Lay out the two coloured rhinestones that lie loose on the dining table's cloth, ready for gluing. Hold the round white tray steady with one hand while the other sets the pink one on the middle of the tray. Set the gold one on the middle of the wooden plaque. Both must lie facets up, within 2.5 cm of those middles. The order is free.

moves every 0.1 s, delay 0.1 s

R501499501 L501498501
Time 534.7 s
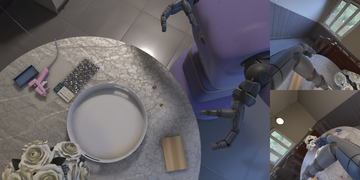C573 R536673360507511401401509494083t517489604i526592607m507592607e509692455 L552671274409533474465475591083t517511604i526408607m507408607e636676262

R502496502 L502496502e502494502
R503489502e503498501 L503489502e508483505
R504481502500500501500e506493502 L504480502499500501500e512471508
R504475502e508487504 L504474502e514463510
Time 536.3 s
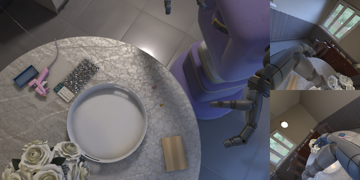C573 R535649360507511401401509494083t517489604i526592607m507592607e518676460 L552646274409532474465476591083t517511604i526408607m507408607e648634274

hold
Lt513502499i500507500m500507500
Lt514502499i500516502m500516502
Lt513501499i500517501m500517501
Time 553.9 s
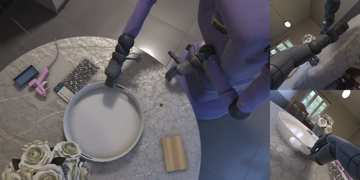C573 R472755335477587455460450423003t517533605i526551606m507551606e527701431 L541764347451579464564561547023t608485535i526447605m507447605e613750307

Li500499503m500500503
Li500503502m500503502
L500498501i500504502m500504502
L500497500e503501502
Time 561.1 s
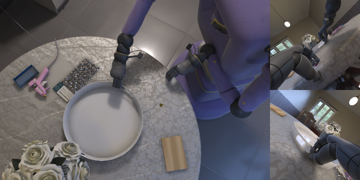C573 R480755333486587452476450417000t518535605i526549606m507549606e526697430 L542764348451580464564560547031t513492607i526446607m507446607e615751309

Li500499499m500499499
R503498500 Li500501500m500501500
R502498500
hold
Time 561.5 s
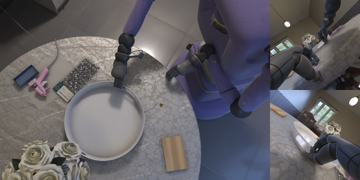C573 R481755333486587452476450417000t518535605i526549606m507549606e526697431 L542764348451580464564560547031t513492607i526446606m507446606e615751309

hold
Rt500516493
Lt501492500
hold
R501498500
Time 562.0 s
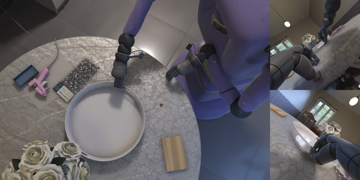C573 R481755333486587452476450417000t517535605i526549606m507549606e526697431 L542764348451580464564560547030t513492607i526446606m507446606e615751309

hold
Rt500516494i500487493
Lt502491500
hold
Le503501501
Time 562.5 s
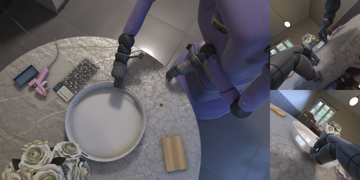C573 R481755333486587452476450417000t517535605i526549606m507549606e526697431 L542764347451580464564560547030t514492607i526446606m507446606e615751309

Le511504506
Lt501492500e518507512
Le522507515
Lt500491500e523506517
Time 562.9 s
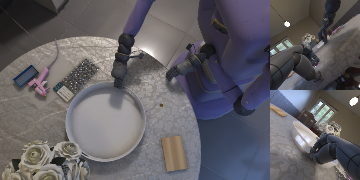C573 R481755333486587452476450417000t517535605i526549606m507549606e526697431 L542764348452580464564560547030t514492607i526446606m507446606e620753312

Le523506518
L499498498e522505519
Le515503514
L499499498
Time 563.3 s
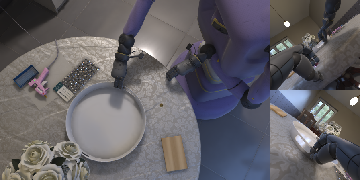C573 R481755333486587452476450417000t517535605i526549606m507549606e526697431 L542764348452580464564560547030t513492607i526446606m507446606e630755320

L500500499
L502499501
L504499502
L506499503i500501500m500501500
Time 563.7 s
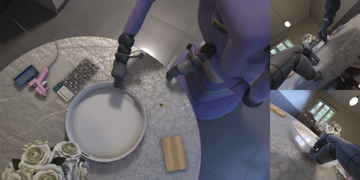C573 R481755333486587452476450417000t517535605i526549606m507549606e526697431 L542764348451580464564561547028t514490607i526446607m507446607e632756322

L506499504t501494500
L506499505500500501500t501495500i500502500m500502500
L505499504t500496500
Rt500515493i500486492m500496498 Lt499497500
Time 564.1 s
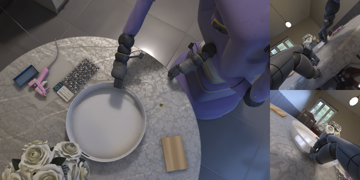C573 R481755333486587452476450417000t517535605i526549606m507549606e526697431 L544764350450579464563561547021t514483607i526447607m507447607e633756323

hold
Li500500499m500500499
hold
Li500499499m500499499
hold
hold
Li500500501m500500501
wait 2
Lt501493499
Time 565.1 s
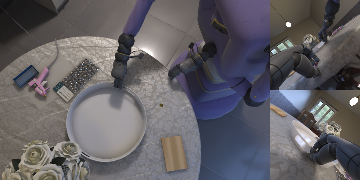C573 R481755333486587452476450417000t517535605i526549605m507549605e526697431 L545764350450579464563561547019t514481607i526446607m507446607e634756323

Lt502491499i500503500m500503500
Lt503491499
Lt503491499i500503500m500503500
Li500504499m500504499
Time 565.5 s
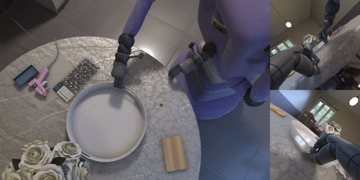C573 R481755333486587452476450417000t517535605i526549605m507549605e526697431 L545764350450579464563561547012t515474607i526447607m507447607e634756323

Lt503492498
Lt503492498
Lt503492499i500502499m500502499
Lt503491498i500501499m500501499
Li500500499m500500499
Rt500515494i500486491m500497499
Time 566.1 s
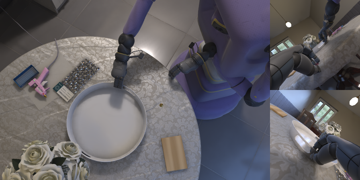C573 R481755333486587452476450417000t517535605i526549605m507549605e526697431 L545764350450579464564561547009t517472607i526448607m507448607e634756323

hold
Lt500496499i500501500m500501500
Lt500495498i500502500m500502500
Li500503500m500503500
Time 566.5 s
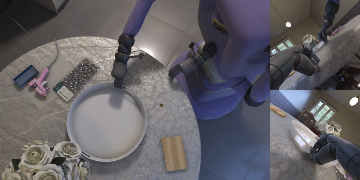C573 R481755333487587452476450417000t517535605i526549605m507549605e526697431 L545764350451579464564561547010t516472606i526447607m507447607e634756323

Lt500493498
Lt501490498i500503500m500503500
Lt501491498
hold
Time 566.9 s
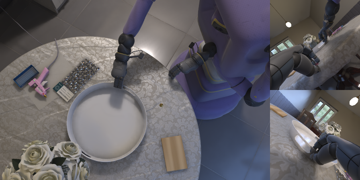C573 R481755333486587452476450417000t517535605i526549605m507549605e526697431 L545764350450579464563561547008t516472606i526448607m507448607e634756323

hold
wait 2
R501499501 L499501499
Re507501493 Le499494499
Re512500489 Le500488499
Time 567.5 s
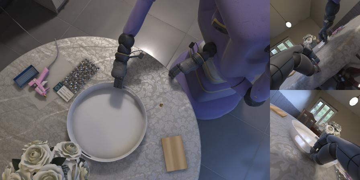C573 R481755333487587452476450417000t517535605i526549605m507549605e526697431 L545764350450579464563561547008t516472606i526448607m507448607e634756323

Re514499487 Lt501495498i500500499m500500499e500487499
R502499501e513500488 L499500499t502493498e499489499
Re509501491 Lt502491498e499493499
hold
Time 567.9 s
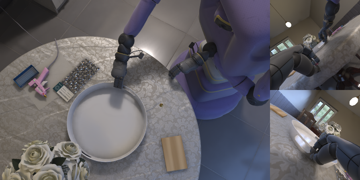C573 R481755333486587452476450417000t517535605i526549605m507549605e531697427 L545764350451579464564561547009t516472606i526447607m507447607e635751323

hold
hold
L499499499
Ri500485491m500498500
hold
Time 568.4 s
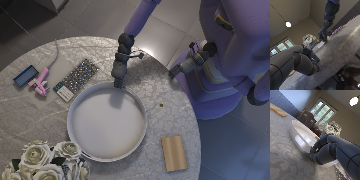C573 R481755333487587452476450417000t517535605i526549605m507549605e532697426 L545764350451579464564561547008t516471606i526447607m507447607e635750323

L500499500
hold
L500497500
L500496500
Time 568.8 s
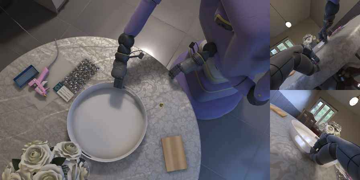C573 R481755333486587452476450417000t517535605i526549605m507549605e532697426 L545764350451579464564561547008t517470606i526446607m507446607e635750323

Lt500499500
Lt500499499
Lt500500499
L500498500t499501500
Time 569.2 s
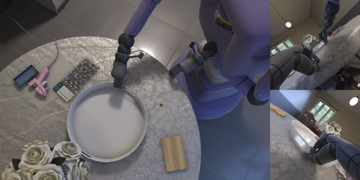C573 R481755333486587452476450417000t517535605i526549605m507549605e532697426 L545763350451579464564561547007t517470606i526448606m507448606e635750323

Lt500498499
Lt500496499
Li500503500m500503500
Lt501494499
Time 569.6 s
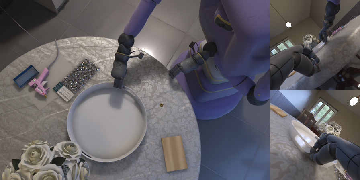C573 R481755333486587452476450417000t517535605i526549605m507549605e532697426 L545763350450579464563561547008t516471606i526448606m507448606e635750323

Lt501494499i500503500m500503500
Lt501494499i500504499m500504499
Lt501493499i500504499m500504499
Lt501493498i500505498m500505498
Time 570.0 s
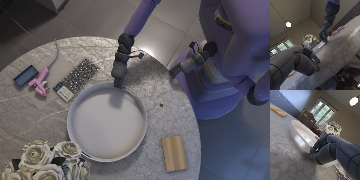C573 R481755333486587452476450417000t517535605i526549605m507549605e532697426 L545763350450579464563561547003t517469606i526451606m507451606e635750323

Li500505498m500505498
Lt501495498i500505498m500505498
hold
hold
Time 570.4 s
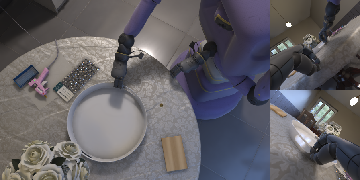C573 R481755333486587452476450417000t517535605i526549605m507549605e532697426 L545763350450579464563561547000t517469606i526454605m507454605e635750323

L500499500i500502499
L501497500
L501496500
L500496500t500499500i500497501m500497501
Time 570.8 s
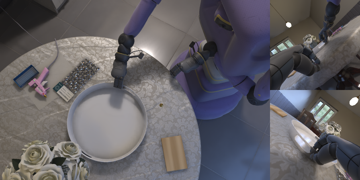C573 R481755333487587452476450417000t517535605i526549605m507549605e532697426 L545763350450579464564561547000t517469606i526455605m507455605e635750323

Rm500499501 L500497500t499498500i500495502m500495502
L500497500i500495502m500495502
Lt499496499i500499501m500499501
Lt500495498i500502499m500502499
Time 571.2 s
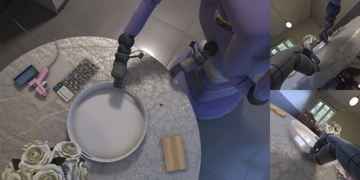C573 R481755333486587452476450417000t517535605i526549606m507549606e532697426 L545762350450579464564561547003t517470606i526451606m507451606e635750323

Lt500494498
Lt501494498
L501498500
Lt501497499i500501500m500501500
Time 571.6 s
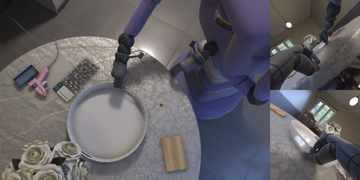C573 R481755333486587452476450417000t517535605i526549606m507549606e532697426 L545761350450579464563561547000t516467605i526453606m507453606e635750323

Lt502500500i500502500m500502500
Lt502502501
Lt501505502i500503499m500503499
hold
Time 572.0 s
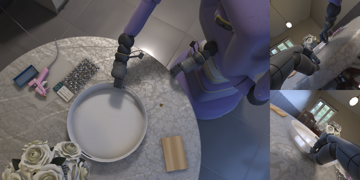C573 R481755333486587452476450417000t517535605i526549606m507549606e532697426 L545761350450579464563561547000t517467605i526454606m507454606e635750323

Lt500505502i500501499
Lt499503500i500499499m500500499
L500497501t499500499i500498500m500498500
L500495500t498499499
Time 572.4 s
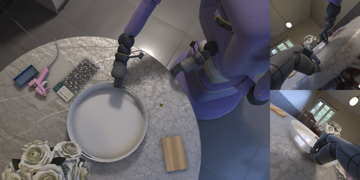C573 R481755333487587452476450417000t517535605i526549606m507549606e532697426 L545761350450579464563561547001t517472607i526455605m507455605e635750323

L500493500t498496498
L500493500t499493498
L500493500t500492497
L500493500t502493498
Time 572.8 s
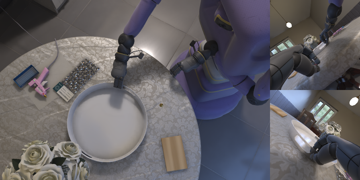C573 R481755333486587452476450417000t517535605i526549606m507549606e532697426 L545759350450579464563561547000t515469605i526454605m507454605e635750323

Lt503496500i500501501m500501501
L501497501t503498501
Lt504500501i500503500m500503500
Lt503504502i500503499m500504499
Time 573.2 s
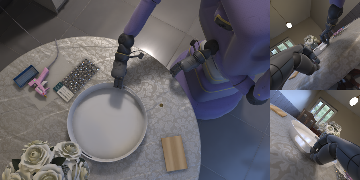C573 R481755333486587452476450417000t517535605i526549606m507549606e532697426 L545758350450579464563561547000t517465605i526453607m507453607e634750324

Lt502508502i500503498m500503498
L498496498t499508501i500500499m500501499
L493492495
L488486491t497497498i500498500m500498500
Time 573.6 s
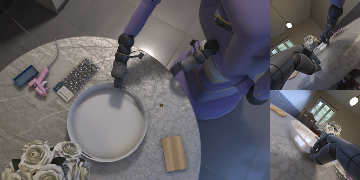C573 R481755333486587452476450417000t517535605i526549606m507549606e532697426 L545757350450579464563561547000t519471607i526456605m507456605e634750324

L485483489t498496499
L489487492t499496499
hold
hold
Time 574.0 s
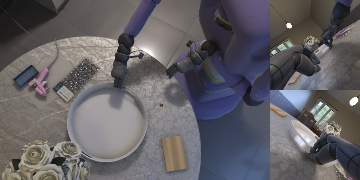C573 R481755333486587452476450417000t517535605i526549606m507549606e532697426 L539752346451579464564561547000t517470606i526454605m507454605e630750322

hold
L485485489500501500500
L469473478500502500500
L462475472500503499500
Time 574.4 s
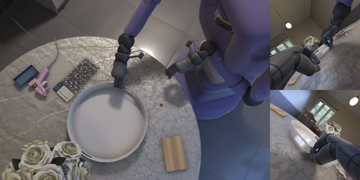C573 R481755333486587452476450417000t517535605i526549606m507549606e532697426 L536750344450579464564561547000t517469605i526454605m507454605e628750322

L463483472501505498500e471492479
L463489470501506498500e473489474
L463494470501507497500e476487474
L462495470502508497500e477486475
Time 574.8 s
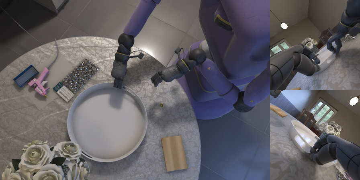C573 R481755333486587452476450417000t517535605i526549606m507549606e531697426 L520742331450581468568559543000t517469605i526454605m507454605e616747313

L462495470502508497500e477484476
L462496469501508497500e477482477
L463496470501507497500e477481479
L463496470502507497500
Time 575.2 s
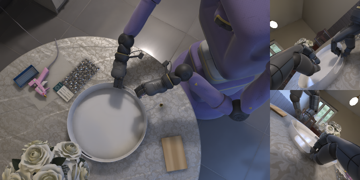C573 R481755333486587452476450417000t517535605i526549606m507549606e531696426 L505741319451584475575555537000t517469605i526454605m507454605e606740303

L462496470502508497500
L462496470501508497500
L462497471501508497500
L464505473501507497500
